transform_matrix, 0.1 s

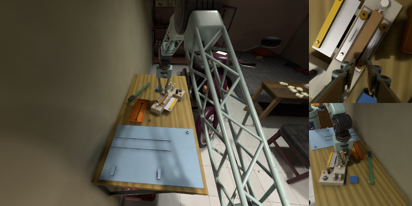R 937 217 95, 0 0 -100, 4 100 0, 26. Camera 63 217 760, 73 6 -68, 9 -100 0
matrix: -0.999 0.040 -0.002 0.937 0.040 0.999 0.003 0.217 0.002 0.002 -1.000 0.095; gripper: 0.026

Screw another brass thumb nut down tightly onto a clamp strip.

matrix: -0.999 0.034 -0.002 0.937 0.034 0.999 0.003 0.217 0.002 0.003 -1.000 0.095; gripper: 0.001
